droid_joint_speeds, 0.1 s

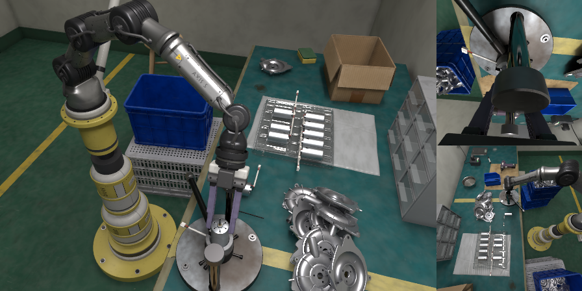R joints 20 41 19 62 -40 52 94, 525 -317 131, 1 -55 -84, 100 1 0, 39. Camera 613 -673 732, -18 69 -70, 97 26 0

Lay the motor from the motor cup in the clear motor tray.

[0.00, -0.10, -0.11, -0.02, 0.11, 0.18, -0.19, 1.00]
